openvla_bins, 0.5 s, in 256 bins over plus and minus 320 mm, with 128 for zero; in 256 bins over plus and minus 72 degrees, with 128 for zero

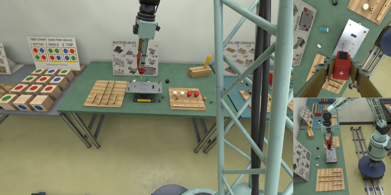R -37 -225 771, -14 71 69, 25 70 -66, 41. Camera 674, 0 -69 -72

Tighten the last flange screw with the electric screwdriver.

128 130 130 128 128 128 44
